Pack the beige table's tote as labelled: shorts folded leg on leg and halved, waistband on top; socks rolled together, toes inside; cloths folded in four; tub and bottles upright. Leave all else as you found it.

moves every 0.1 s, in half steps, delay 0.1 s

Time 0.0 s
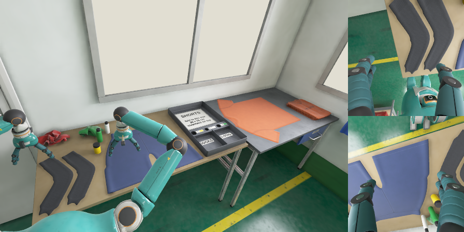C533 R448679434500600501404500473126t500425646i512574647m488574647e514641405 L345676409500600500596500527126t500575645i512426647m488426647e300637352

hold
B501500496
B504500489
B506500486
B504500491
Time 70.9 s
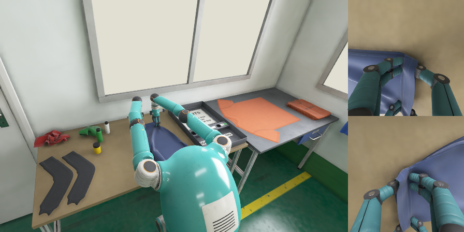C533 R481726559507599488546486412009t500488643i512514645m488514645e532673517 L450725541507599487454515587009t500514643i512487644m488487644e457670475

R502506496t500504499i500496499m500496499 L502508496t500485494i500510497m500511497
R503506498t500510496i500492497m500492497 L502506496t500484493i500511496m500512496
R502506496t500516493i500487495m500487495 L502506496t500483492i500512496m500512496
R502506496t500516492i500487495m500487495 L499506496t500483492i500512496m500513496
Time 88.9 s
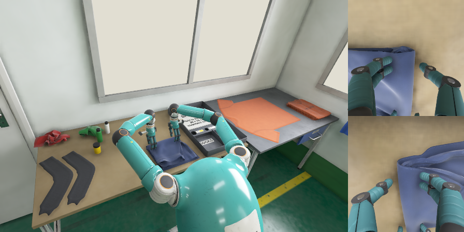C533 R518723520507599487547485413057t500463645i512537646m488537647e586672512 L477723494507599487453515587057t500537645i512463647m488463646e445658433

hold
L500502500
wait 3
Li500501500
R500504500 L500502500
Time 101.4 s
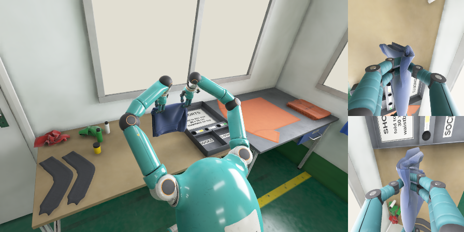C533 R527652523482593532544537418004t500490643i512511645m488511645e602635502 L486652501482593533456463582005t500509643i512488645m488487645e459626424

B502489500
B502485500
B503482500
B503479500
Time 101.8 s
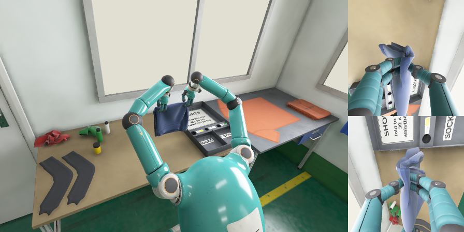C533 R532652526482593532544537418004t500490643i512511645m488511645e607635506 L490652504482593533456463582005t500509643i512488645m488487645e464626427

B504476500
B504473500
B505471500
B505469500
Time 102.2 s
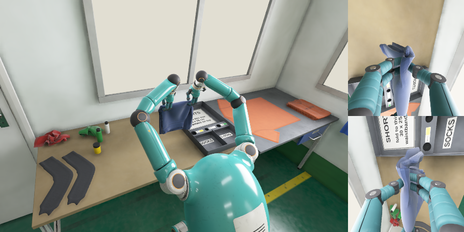C533 R541652533482593532544537418004t500490643i512511645m488511645e617635513 L499652511482593533456463582005t500509643i512488645m488487645e474626435

B505467500
B506465500
B506464500
B506463500
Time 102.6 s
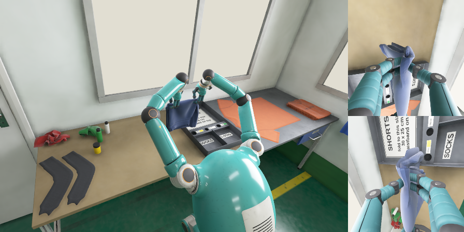C533 R553652542482593532544537418004t500490643i512511645m488511645e629635523 L511652520482593533456463582005t500509643i512488645m488487645e486626444

B506462500
B506462501
B506462501
B506462500
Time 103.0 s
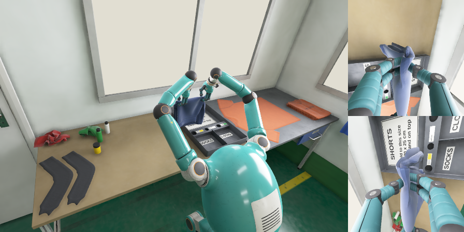C533 R568652554482593532544537418004t500490643i512511645m488511645e643635533 L527652532482593533456463582005t500509643i512488645m488487645e500626454

B506463500
B506465500
B506466500
B505467500
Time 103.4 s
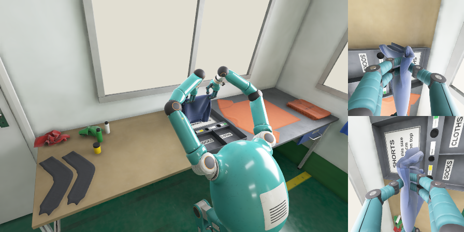C533 R581652564482593532544537418004t500490643i512511645m488511645e655635543 L539652541482593533456463582005t500509643i512488645m488487645e512626464

B505469500
B504472500
B504475500
B504478500
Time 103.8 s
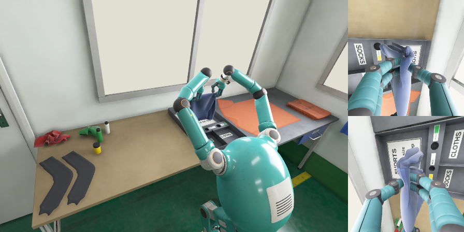C533 R590652571482593532544537418004t500490643i512511645m488511645e666635550 L549652548482593533456463582005t500509643i512488645m488487645e523626472

B503480500
B503483500
R500498497 B502487500
B501490500
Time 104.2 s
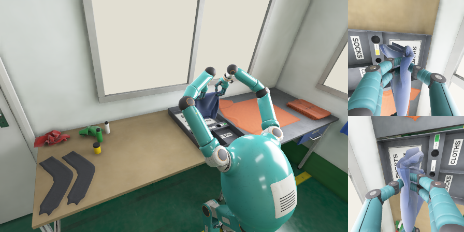C533 R597652576482593532544537418004t500490643i512511645m488511645e672635555 L556652554482593533456463582005t500509643i512488645m488487645e529626476

B501494500
hold
hold
hold
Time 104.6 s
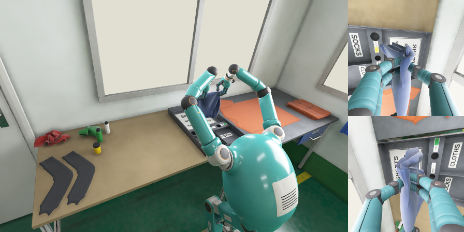C533 R599652577482593532544537418004t500490643i512511645m488511645e673635556 L557652555482593533456463582005t500509643i512488645m488487645e530626477

hold
hold
hold
hold
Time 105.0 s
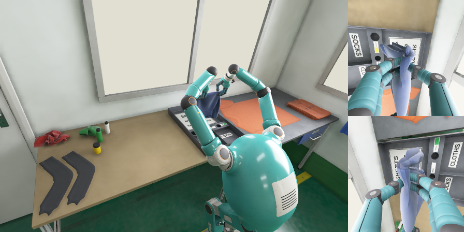C533 R598652577482593532544537418004t500490643i512511645m488511645e673635556 L557652555482593533456463582005t500509643i512488645m488487645e530626477

hold
hold
hold
hold
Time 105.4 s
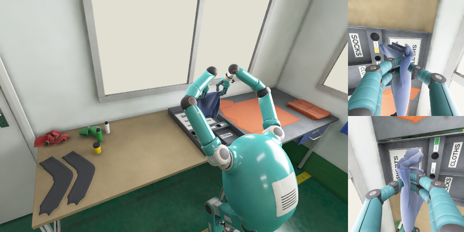C533 R598652577482593532544537418004t500490643i512511645m488511645e673635556 L557652555482593533456463582005t500509643i512488645m488487645e530626477

hold
hold
hold
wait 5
R498508504 L498508501
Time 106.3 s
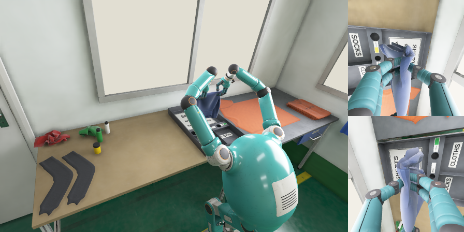C533 R598652577482593532544537418004t500490643i512511645m488511645e673635556 L557652555482593533456463582005t500509643i512488645m488487645e530626477

R495518506501500502500 L496518505
R491528511503500500500 L493530510503500500500
R489536515503500500500 L489536513
R487538517504500502500 L488540514504500502500
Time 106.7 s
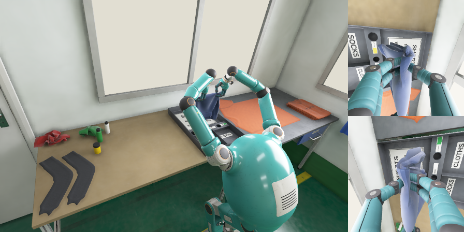C533 R597658579482593533544538419004t500490643i512511645m488511645e673638558 L556658557482592534456462581005t500509643i512488645m488487645e528628478

R489538518 L489540513
R490538520503500500500 L491538514
R490540517503500500500 L489538515501500502500
R490538517 L490538517
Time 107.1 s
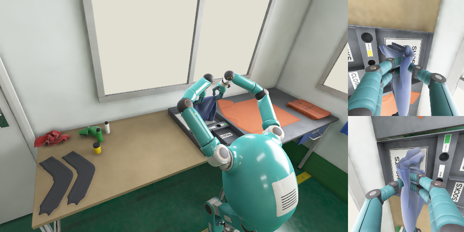C533 R594667583481592535544540419004t500490643i512511645m488511645e673643560 L553667560481592535457460581005t500509643i512488645m488488645e525632479

R491538519 L490538517
R490538517501500502500e502512506 L490538517
R490538517 L490540517
R490536520 L491538519
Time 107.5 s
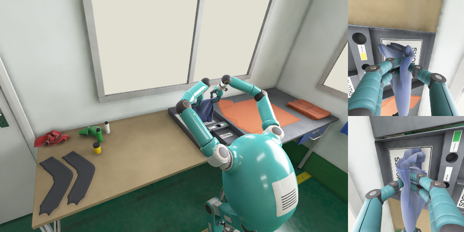C533 R592675587481591536543541420004t500490643i512511645m488511645e674646562 L551676564481592535457460581005t500509643i512488645m488488645e524636481

R488538521 L488536521
R488536521 L487534522503500500500
R487534522 L487534522
R486532525501500502500 L488532524
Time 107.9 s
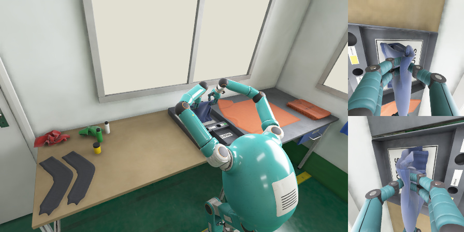C533 R589684593481591536543541420004t500490643i512511645m488511645e672651563 L548684570481591536456459580005t500509643i512488645m488488645e523640484

R484532526 L486532525501502502500
R484530526503500500500 L484530526
R486530528 L484530526503500500500
R487532527501500502500 L487532527e507510512
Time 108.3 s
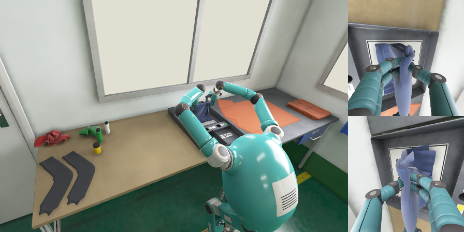C533 R585691599480591537543542420004t500490643i512511645m488511645e669654565 L545691576480591537457458580005t500509643i512488645m488488645e523644487

R486532528 L484532526e507514517
R484532526 L484530526e506520518
R484530526 L484532526
R484532526 L484532526
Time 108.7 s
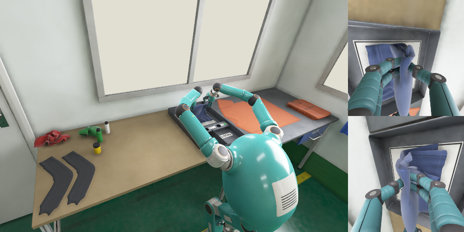C533 R583698605480591537543542420004t500490643i512511645m488511645e665659565 L542698581480591537457458580005t500509643i512488645m488488645e525648491

R486530525 L486528525
R490522520e487506499 L491522519
R495512514 L494514512
R498504504
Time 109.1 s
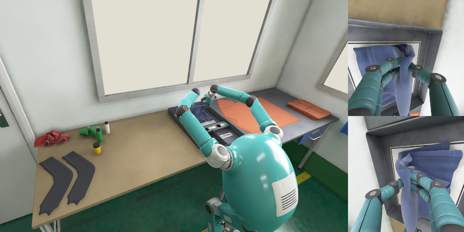C533 R580703609480591537543542420004t500490643i512511645m488511645e662661565 L540703586480591537457458580004t500509643i512488645m488488645e526652493

hold
L500500500
hold
R498500501
R496504505 L498504504
R494508509501500502500 L494510509501500502500
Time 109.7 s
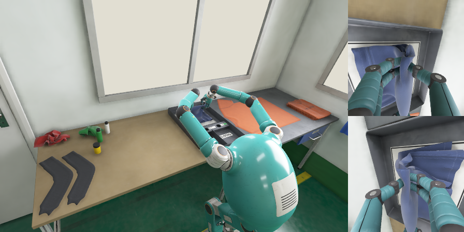C533 R580703610480591537543542420004t500490643i512511645m488511645e662661565 L539703586480591538457458580004t500509643i512488645m488488645e526652494

R493516515 L492516516
R490520520503502500500 L490518520501500502500
R487520522504502502500 L488520521504500502500
R488520521504500502500 L488520521
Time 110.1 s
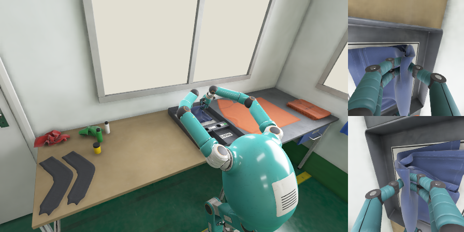C533 R578707613480590539542544421004t500490643i512511645m488511645e659664565 L538706590479590538458456579004t500509643i512488645m488488645e528655496

R490520520504500502500 L488522521504500502500
R489520523504500502500 L488522521
R488520521 L488520521502500503500
R488520521504500502500 L488520521
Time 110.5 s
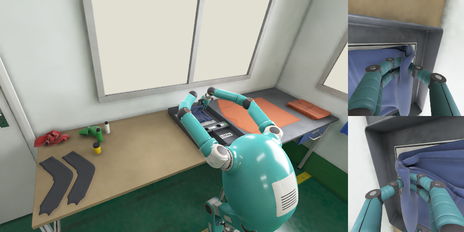C533 R576711618478589541542546422004t500490643i512511645m488511645e656667565 L535711594478589540458454578004t500509643i512488645m488488645e530659499

R488520521 L488520521503500500500
R487520522504500502500 L488520521504500502500
R488520524 L488520521504500502500t500482490
R488520521504500502500 L488522521504500502500
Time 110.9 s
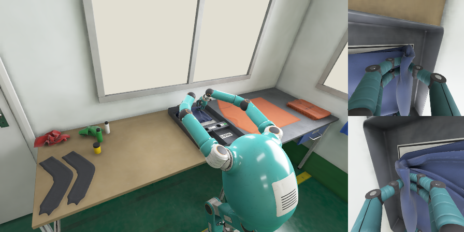C533 R573716623478588543541548423004t500490643i512511645m488511645e652670565 L532716599477588542459452577004t500509643i512488645m488488645e533663501

R490522520 L489522518
R492526516 L492524516
R494522509501500502500 L493520510501500502500
R496512505 L496516505
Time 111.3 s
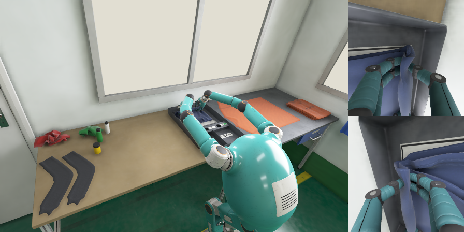C533 R571721627477587544541550423004t500490643i512511645m488511645e649673564 L530720603477587543459451577004t500509643i512488645m488488645e535667504

R500506503 Li500515494
hold
hold
R500504503 L497508502t500482491
R498504504t500513494i500490496m500489496 L498506504t500488494i500510496m500511496
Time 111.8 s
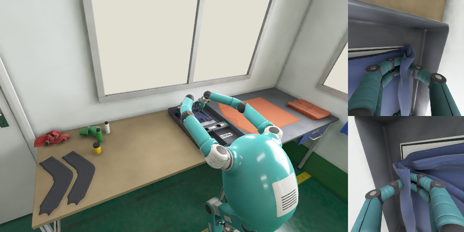C533 R571721627476586544541550424004t500490643i512511645m488511645e649674564 L530721603476587544459450577004t500510643i512488645m488488645e535668504

R496502505t500500499i500500499m500500499 L496506505t500501500i500500499m500501500
R498500507t500492502i500507501m500506501 L496506505t500509502i500494501m500494501
R498500507t500487502i500511501m500511501 L496504505t500513502i500489502m500490501
R496498505t500490502m500509501 L498502504i500491503m500492501
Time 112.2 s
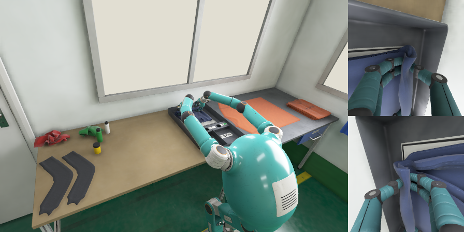C533 R570721628476587544541550424011t500485644i512514645m488514646e647674563 L529721604476587544459450577012t500515645i512486645m488485646e537668505

R498498504t500489501i500513501m500513501 L498502504t500512501i500487502m500488501
R498500504t500496500 L498502504t500505500i500488502m500490501
R498500504t500495500i500513501m500513501 L498502504t500504500i500484501m500486501
R497500502t500497500i500512501m500512501 L500502503i500485501m500487501
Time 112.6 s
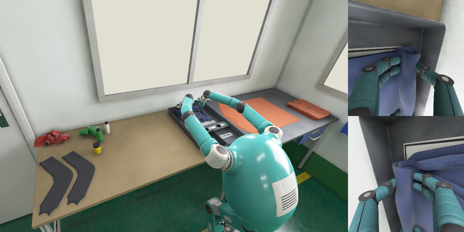C533 R570720629476586544541550424033t500474646i512524646m488524646e646674563 L529720605476587544459450576032t500527646i512478646m488477646e538668505

R497500502t500496500i500512500m500513500 L500504503t500503500i500484501m500487501
R498500504t500497500i500511500m500511500 L500502503t500503500i500486501m500488500
R500490503m500509500 L500494500
R500478497t500498500i500507501m500508500 L503480498t500502500i500489500m500491500
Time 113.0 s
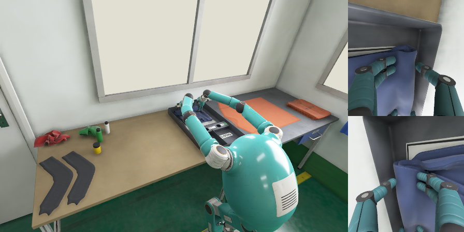C533 R569719630476586544541550424045t500470646i512533646m488533646e645673562 L528719606476587544459450577045t500530646i512468646m488468646e539668506

R502458493499500498500m500505500 L505462494500500497500i500492500m500495500
R506444488t500502499m500503500e502464499 L506446488t500502500i500496500m500500501
R510442480496500498500t500506499i500495500m500495500 L509442481498500497500i500504500m500506500
R516446474492500496500t500497500i500495500m500495501 L512446476492498496500t500498499i500501500m500501500
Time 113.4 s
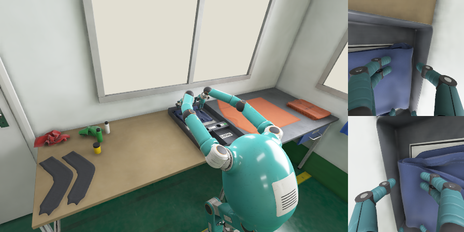C533 R570709628477587544541549423051t500470645i512538647m488539646e646666562 L529710604477587544459451577053t500531646i512460647m488462647e537661504

R518454467491500494500i500495500 L517454473491500494500t500493499i500504500m500503500
R520454466492500496500 L519452469492500496500t500503500i500505500m500502500
R522456462492500496500t500497500m500499500 L518454464492500496500
R522458459491500494500t500498500i500500499 L520456463491500494500i500503500m500501500
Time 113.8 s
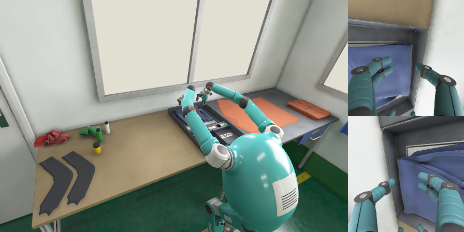C533 R574699620480590538542543420049t500467645i512533647m488534647e651661562 L533699597480590538457457579048t500530645i512465647m488466647e536654501

R520460460488500494500 L520460463488500494500
R522460462488500494500t500498500i500501500m500501500e511472495 L522460462487500492500t500502500i500499500m500499500
R523460461487500492500e509468491 L523462461487500492500
R524460458487500492500t500498500i500502501m500502500 L522462459488500494500t500502500
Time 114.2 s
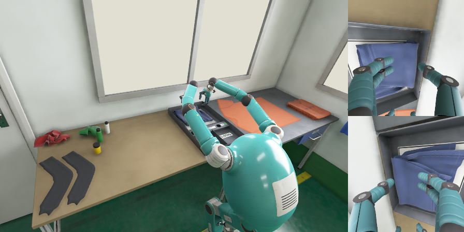C533 R579691611484594531544534417051t500465645i512534646m488534647e653655562 L538690588485594530455466583051t500535645i512466647m488466647e535650498

R524462458487500492500i500501500 L522462459488500494500i500499500m500499500
R524466458487500492500i500501500 L524468458485500493500t500502500i500499500m500499500
R523468456487500492500t500499500 L524470458487500492500t500501500
R524470458488500494500i500501500 L524472458488500494500i500499500m500499500
